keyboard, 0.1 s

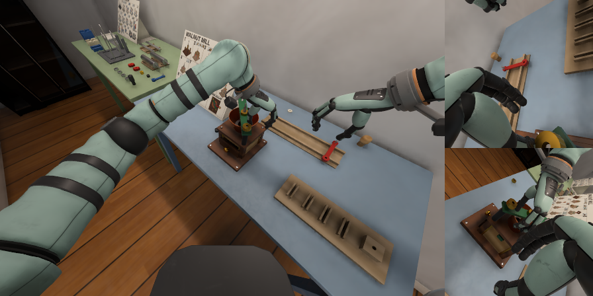R 246 253 237, 1 100 0, -77 1 64, 38, tips 12 14 104, 18 64 105, 4 64 105. L 114 325 332, -1 100 0, -100 -1 2, 37, tips 4 -14 104, 18 -63 106, 3 -64 105. Base. Head 0 43. Camera 514, 0 80 60, 100 0 0

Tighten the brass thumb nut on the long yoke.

R> s1 L> a4 r1 s7 x5 thumb 1 0 0
